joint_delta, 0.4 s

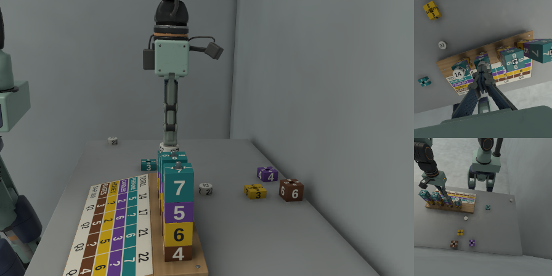R joints 74 41 53 103 -38 56 2, 428 -284 997, 0 0 -100, -13 -99 0, 0. Torso joints 415. Base. Camera 308 -993 1197, 25 93 -27, 97 -25 4

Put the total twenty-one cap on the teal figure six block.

R511431555578533490530501 B500500500
